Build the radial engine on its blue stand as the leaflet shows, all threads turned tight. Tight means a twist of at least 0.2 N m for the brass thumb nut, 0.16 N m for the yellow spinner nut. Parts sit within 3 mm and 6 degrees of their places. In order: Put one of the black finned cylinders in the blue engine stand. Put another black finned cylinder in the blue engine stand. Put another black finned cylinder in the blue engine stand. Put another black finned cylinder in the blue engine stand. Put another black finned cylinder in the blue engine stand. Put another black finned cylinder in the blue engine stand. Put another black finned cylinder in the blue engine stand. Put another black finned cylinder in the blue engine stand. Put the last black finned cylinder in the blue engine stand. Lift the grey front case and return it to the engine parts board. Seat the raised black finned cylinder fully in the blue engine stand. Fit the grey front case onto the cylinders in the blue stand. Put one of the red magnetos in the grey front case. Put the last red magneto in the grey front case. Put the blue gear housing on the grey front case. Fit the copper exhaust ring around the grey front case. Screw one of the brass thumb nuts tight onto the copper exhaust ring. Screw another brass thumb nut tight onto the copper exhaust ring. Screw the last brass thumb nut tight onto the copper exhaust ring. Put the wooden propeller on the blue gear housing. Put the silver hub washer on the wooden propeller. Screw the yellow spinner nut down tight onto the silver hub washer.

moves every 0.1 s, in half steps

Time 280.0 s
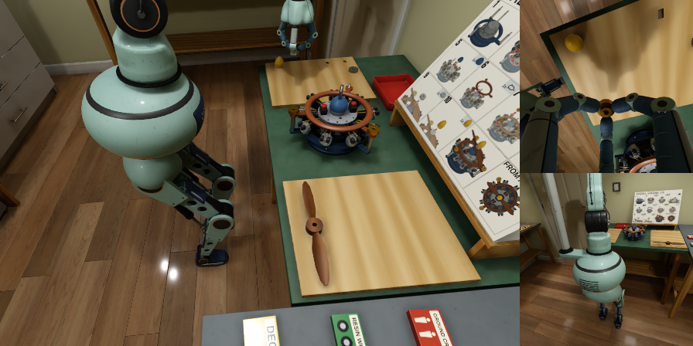C548 R523609475500600500573500432020t500482631i515508631m485509631e474479452

hold
hold
hold
hold
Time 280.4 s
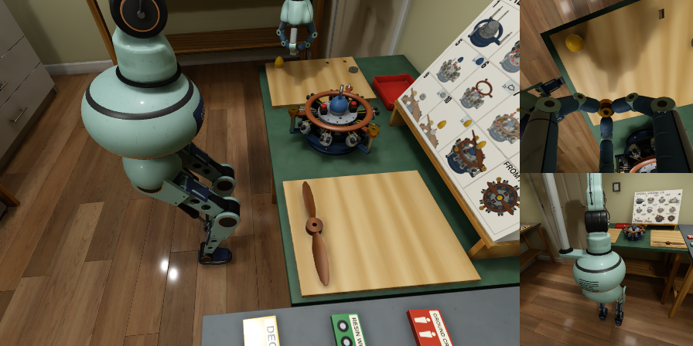C548 R524609475500600500573500432020t500482631i515508631m485509631e473479452

R507488495
R517478491
R535484480
R554494471
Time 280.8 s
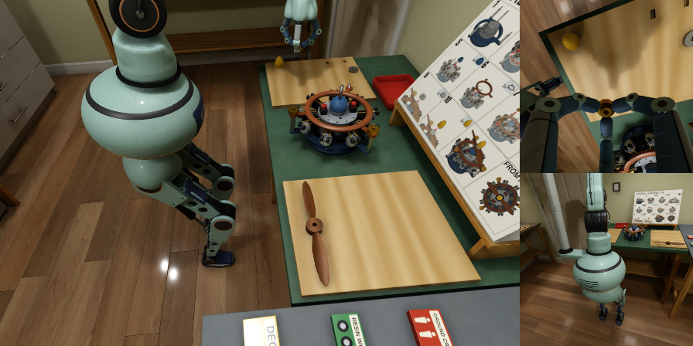C548 R526606473500600500573500432020t500482631i515508631m485509631e474478451

R568500464
R573500461
R575502460
R573506459
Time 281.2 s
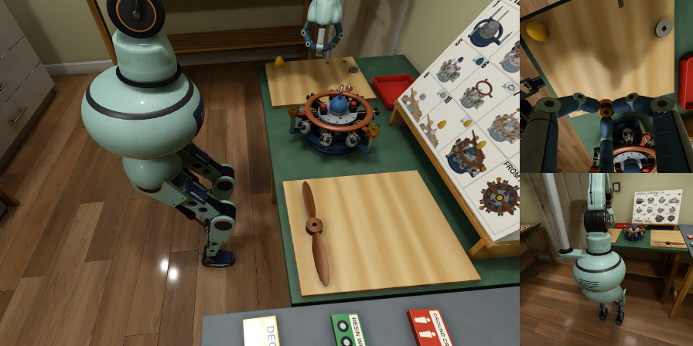C548 R541606465500600500573501432020t500482631i515508631m485509631e482483448

R575522460i493496495m506495497
R576540458t500506496m506495496
R575556460i492495494m507495496
R571570462t500507495i491494493m508494494
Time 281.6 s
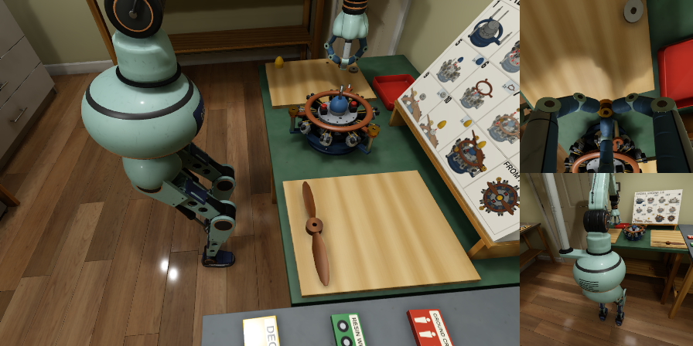C548 R559614455499600500573501432020t500482631i515508631m485509631e495494446

R558572469t500508495i490494493m509494494
R543568477
R523550486
R507530495
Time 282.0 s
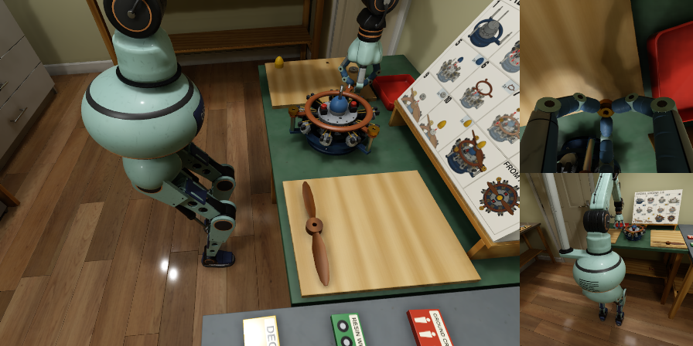C548 R569629449499600500573501432020t500482631i515508631m485509631e505506444

R503514500t500506496i492495494m507495495
Rt500505497i494496496m505496497
hold
hold
R499500501
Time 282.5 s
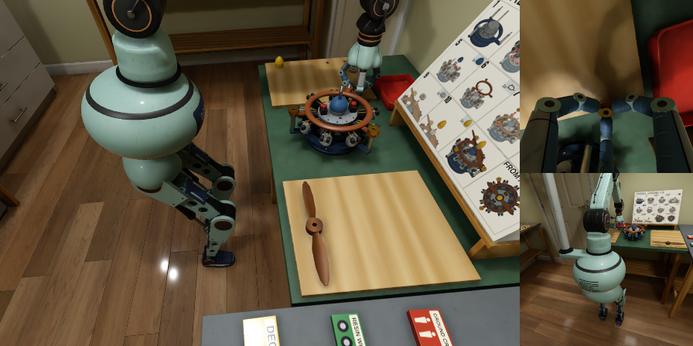C548 R569630449500600500573500432020t500482631i515508631m485509632e506507444

R499504501
R500508500
R500510500
R500510500
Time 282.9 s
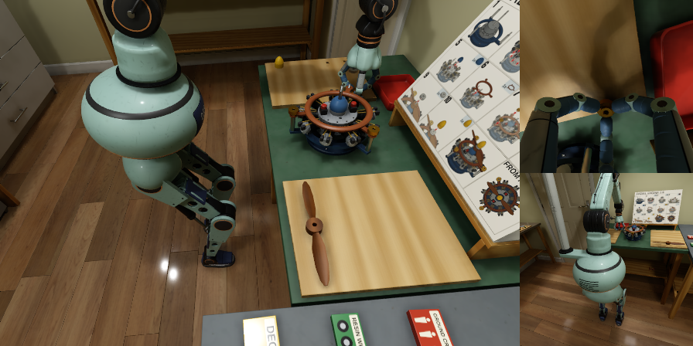C548 R569632449500600500573500432020t500482631i515508631m485509632e506508444

R499506501
R500504500
R500504500
R500504500
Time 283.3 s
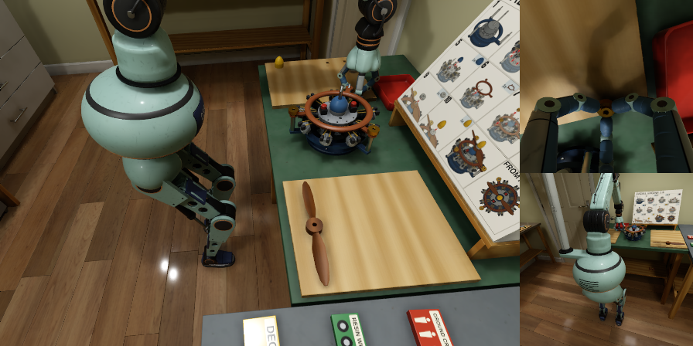C548 R569633449500600500573500432020t500482631i515508631m485509632e507509444

R500504500
R500504500
R500506500
hold
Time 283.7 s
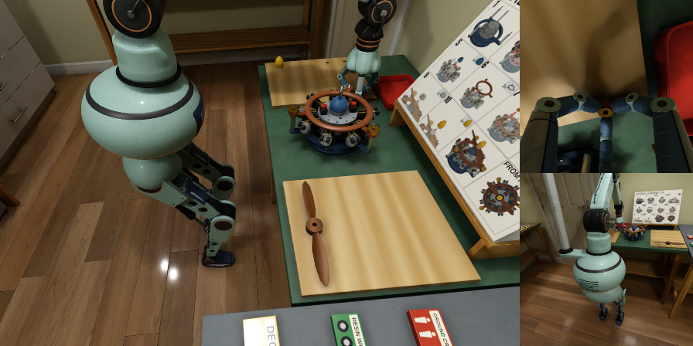C548 R569634449500600500573500432020t500481632i515508631m484509631e507510444

R500500500i493496495m506496496
Rt500506496
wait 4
Rt500504497i495497496m505497497
Rt500501499i498499499m501499499
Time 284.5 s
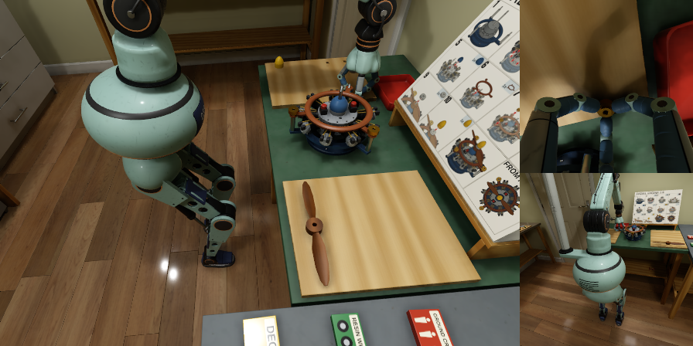C548 R569634449500600500573500432020t500481631i515508631m484509631e507510444

Rt500499500i501501500m499501500
R499500501t500496500i503502500m497502500
hold
hold
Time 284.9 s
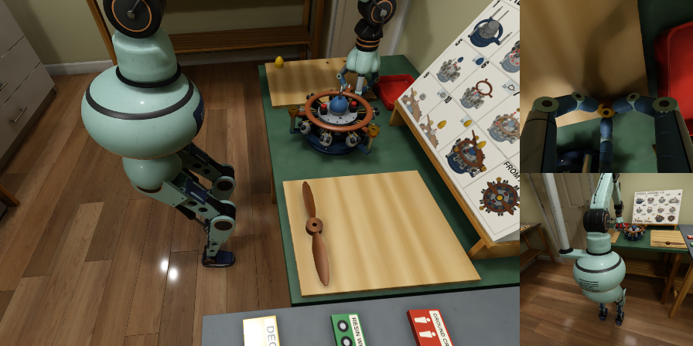C548 R569634449500600500573500432024t500479631i516509631m483510631e507509444

Ri502501501
Rt500500501i502501501m499501501
hold
Rt500500501i501501501m499500501
Rt500494501i506504501m494503501
hold
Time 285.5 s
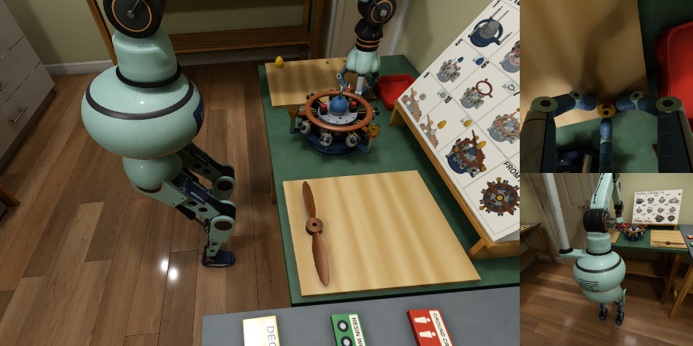C548 R569634450500600500573500432034t500475633i522512633m479512633e507509444

Rm495503500
Rt500498500
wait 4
R500498500
hold
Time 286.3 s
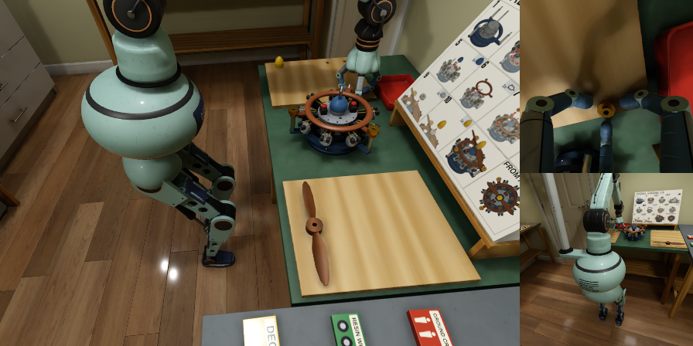C548 R569634450500600500573500432041t500471633i525515633m475514633e507509444

R500496500
R500490500
R499480501
R495468506
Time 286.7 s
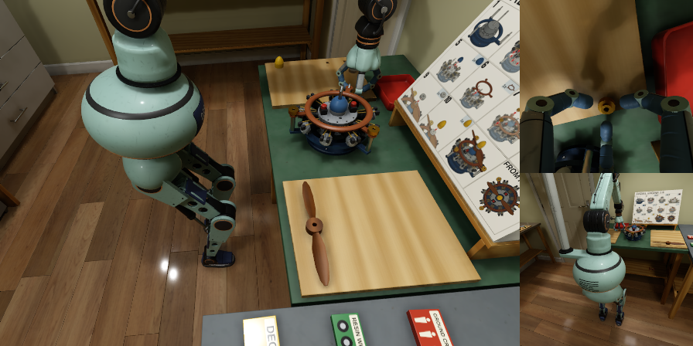C548 R569632450500600500573500432041t500471633i525515633m475514633e506508444

R491462516
R483466530
R474474544
R471478549
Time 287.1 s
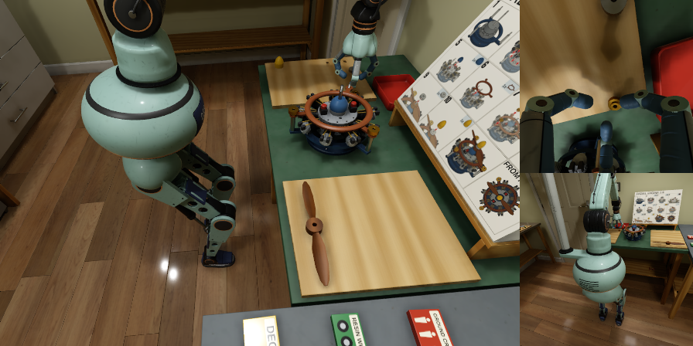C548 R565624456500600500573500432041t500471633i525515633m475514633e501502447

R472482545
R479486535
R488492522
R496496510
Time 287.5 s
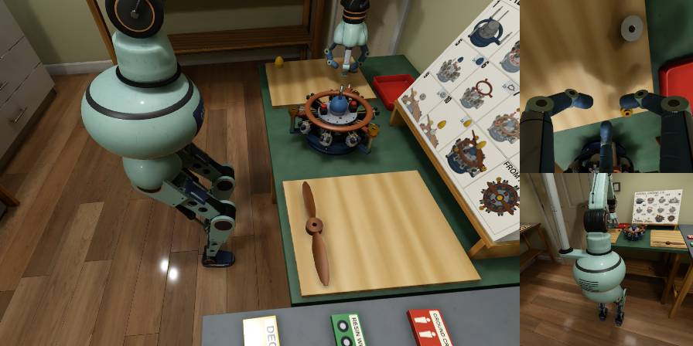C548 R561621463500600500573500432041t500471633i525515633m475514633e498498450

hold
hold
hold
Rt500497502i503501502m497501502
Rt500485510i513507511m487508511
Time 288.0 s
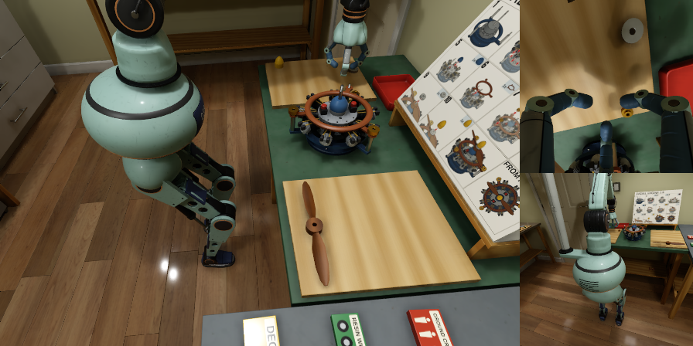C548 R560621464500600500573500432045t500470634i526515634m474515634e498498451

Rt500466515i530517515m470517515
Rt500455511i540523511m460523511
Ri529517504m470517504
Rt500479499i519511499m480511499
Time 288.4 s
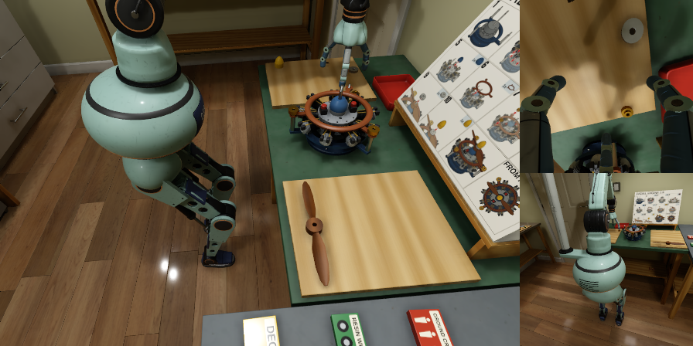C548 R560621464500600500573500432129t500427649i563536648m437536648e498498451

Rt500491498i508505498
hold
hold
R500500500500498500500t500501500i499500500m501500500
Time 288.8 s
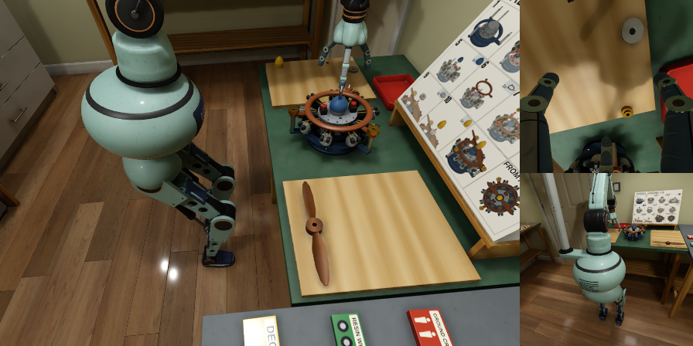C548 R560621464500600500573500432142t500418647i571541647m428541647e498498451

R500500500500490500500t500514500i489494500m511494500
R500500500500480500500t500513500
R501498499500462500500t500510499i491494499m509495499
R503498497500444500500t500506499i491495499m509495499
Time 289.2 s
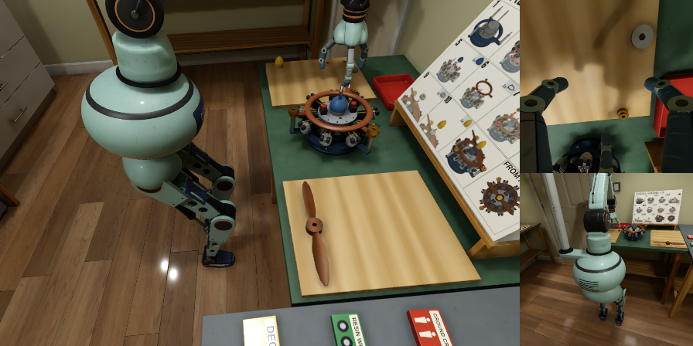C548 R561621464500600500586500450121t500432647i559534647m440534647e498498451

R503498497500434500500t500505500i490494500m510495500
R504500498501432501500t500505500i489494500m510494500
R504498498501432501500t500506500i489494500m511494500
R504498498500432500500t500507500i489494500m510494500
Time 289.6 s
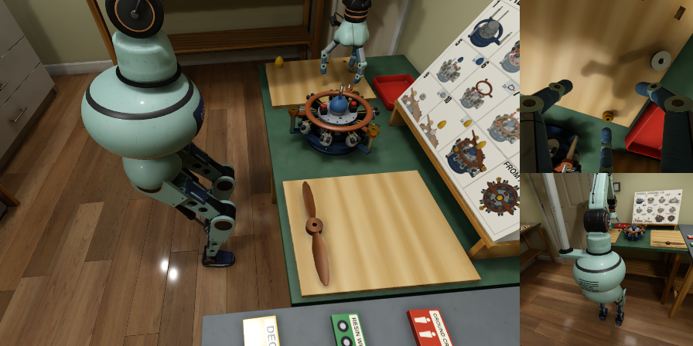C548 R561620463500600500600500499097t500439647i546527646m453528647e498499450

R504498498501430499500t500508500i489494500m510494500
R504500498500430500500t500508500i490494500m510494500
R504498496500432500500t500509500i490494500m510494500
R503498497500432500500t500509500i490494500m510494500
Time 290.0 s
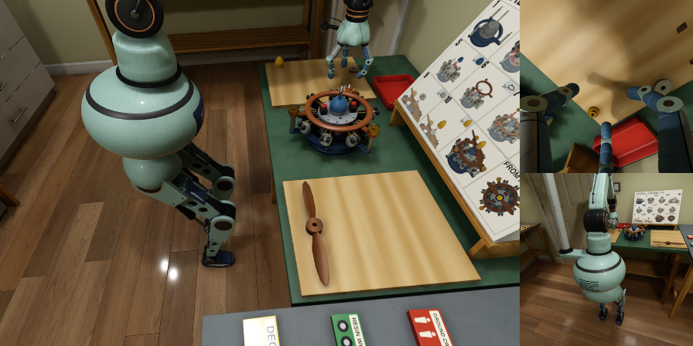C548 R562620463500600500587500550072t500449647i534520647m464521647e499499450

R503498497500430500500t500511500i490494500m510494500
R504500498500430500500t500512500i491495500m511494500
R504500498501430501500t500512500i496497500m505497500
R503498497501432501500t500512500i497498500m505497500
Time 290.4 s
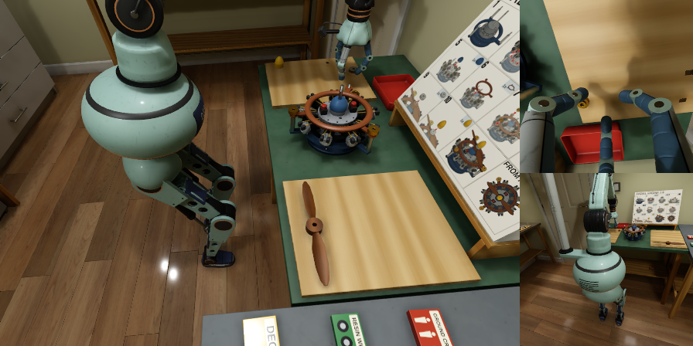C548 R563620462500600500550500587048t500463647i526515647m474515647e499499450

R503498497500432500500t500503500
R504498498500430500500t500503499i492496498m508495498
R504498498500430500500t500505500i499500500m501500500
R504498496501432499500t500506499i495497498m506497498
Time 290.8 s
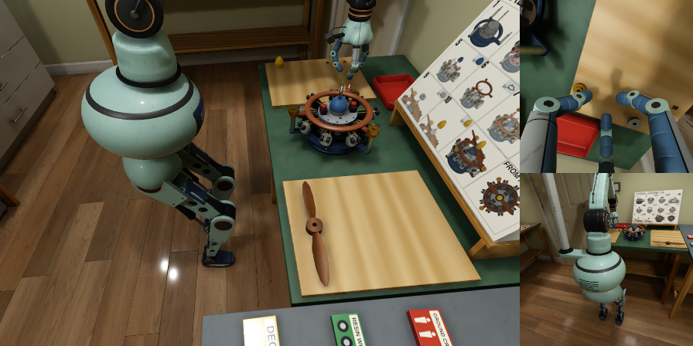C548 R564620462500600500500500600037t500470646i521513646m479512646e499499450

R504500496503432500500t500503501i503501501m497502501
R505500494504432501500t500501501
R508502488506444503500t500501500i503502501
R509504481510458504500t500501500
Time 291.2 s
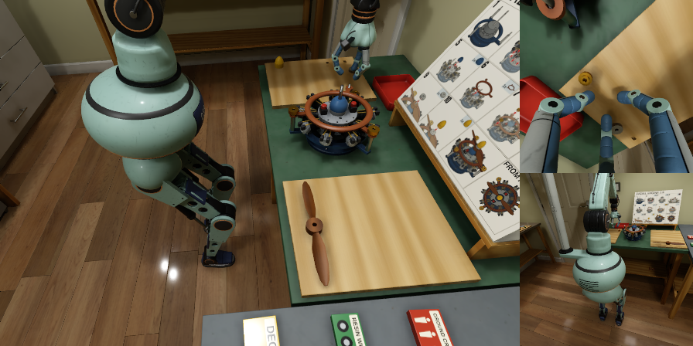C548 R565620460498600503456497590039t500472647i524513646m477514647e500500448

R512506475512476505500
R513506474513490507500
R513506474512498508500
R512506475512500508500
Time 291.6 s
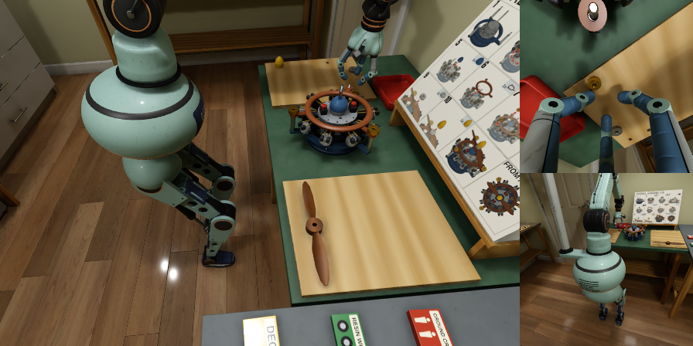C548 R568621454493599512450486585039t500472647i524514646m476514647e503504443

R513506474513500507500
R513506474513500507500
R513506474514500508500
R510506474514502508500
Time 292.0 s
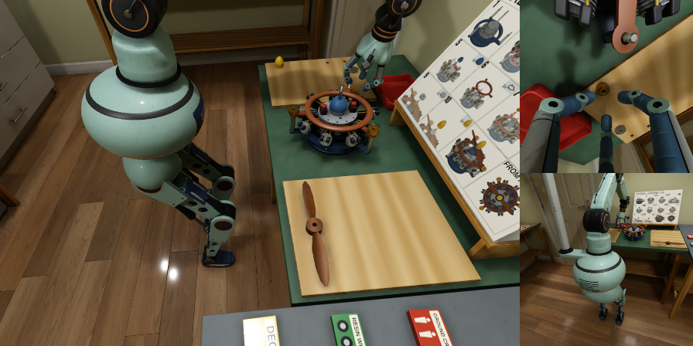C548 R570622449487597522451475583039t500472647i524514646m476514647e507509438

R512506475513502507500
R510506477510500507500
R508504483509500505500
R504502490506500503500
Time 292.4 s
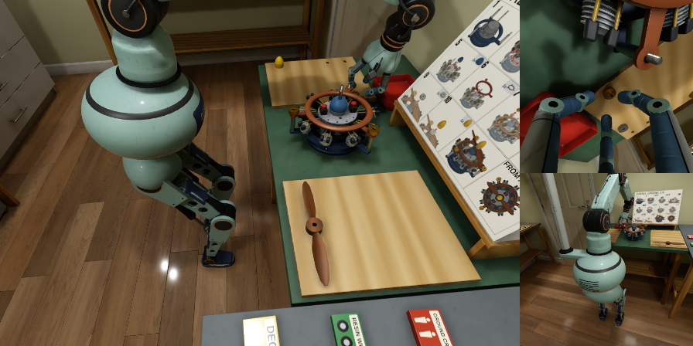C548 R572623445483594529452466581039t500472647i524514646m476514647e510515433

R503502494
hold
R500500500
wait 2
R499508501
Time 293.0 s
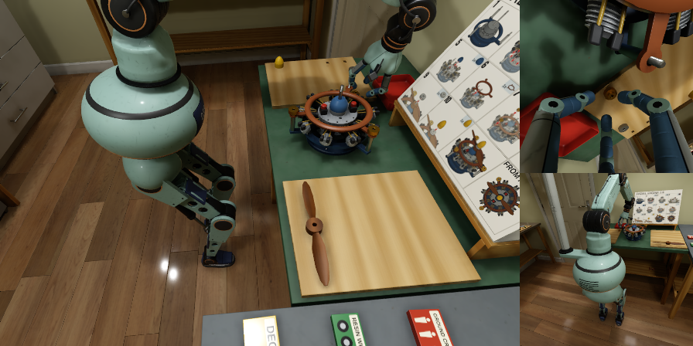C548 R572623444483594529452466581039t500472647i524514646m476514647e511515432

R497516503
R496524504
R496526504
R495526506
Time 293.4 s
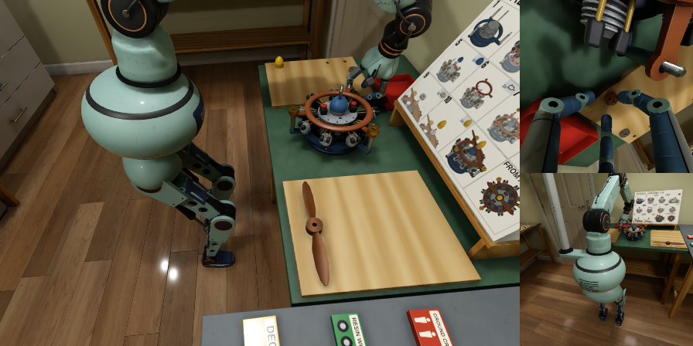C548 R571628445483594529453466581039t500472647i524514646m476514647e512517433

R495526506t500505500i495497500m505497500
R495520506i491495500
R499514504t500505500
R500508503t500505500i496497500m505497500
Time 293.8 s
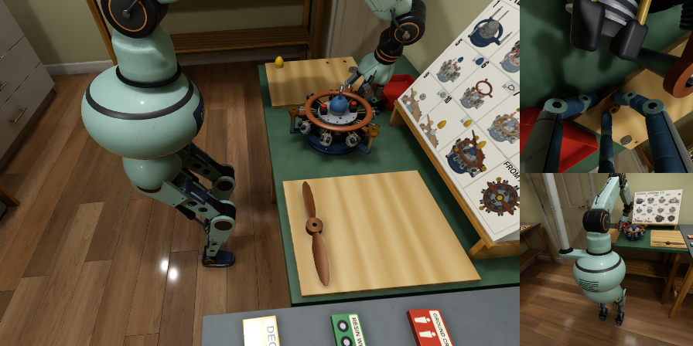C548 R570632446483594529452466581030t500477647i519511647m480512647e513519433

R499508501t500505500i500500499m501499500
Rt500502499i495497498m505497498
Rt500506497i488494495m511494495
Rt500511493i481489490m518489490
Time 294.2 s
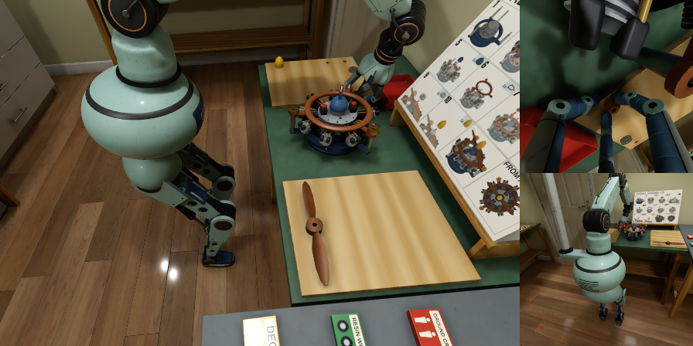C548 R570632446483594530452466581026t500482646i519511646m481511647e513519433

Rt500514493i477487487m522487487
Rt500510495
Ri479491489m521490489
Ri480492490m521492490
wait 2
R501506501
R501504501
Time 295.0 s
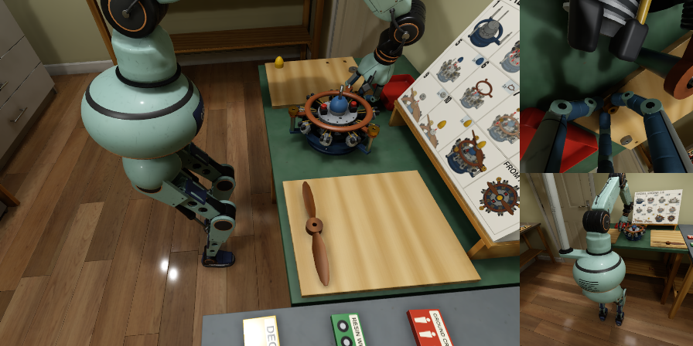C548 R570632446483594530453466581017t500487643i517507645m482508645e513519433

R500502500
R500500500i480494490
R501498501
R500498503m521495490
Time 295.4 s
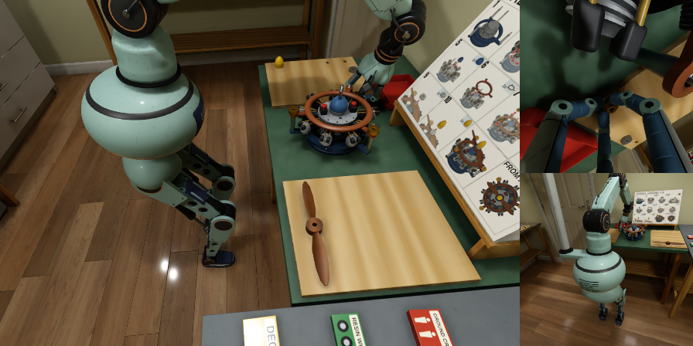C548 R570632446483594529453466581015t500488643i517504644m483505645e512519433

R500496503i479496490
Ri479497490
hold
Rt500504498i478497490m521496490
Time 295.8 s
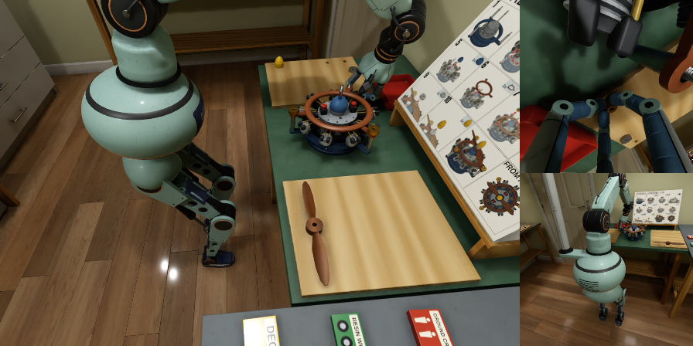C548 R570631446483594529452466581013t500491641i516505645m483505645e512519433

hold
Ri478497489
R500496500t500503498m522496489
R500478500497500500500
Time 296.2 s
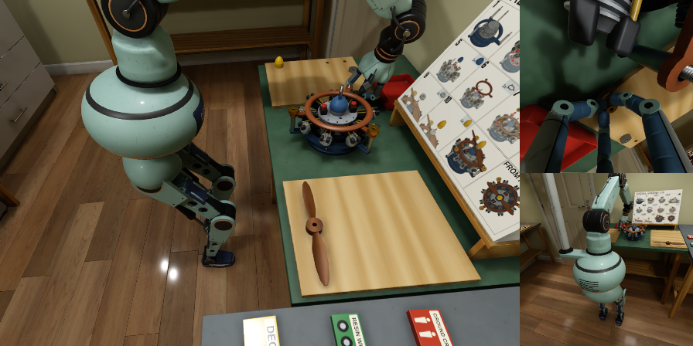C548 R570631446483594529453466581013t500492641i516505645m483506645e512518433

R499460501494500497500m523496488
R497464506487500491500t500501499i478496488
R498478509478500488500i477496488m524497488
R498492511472500486500
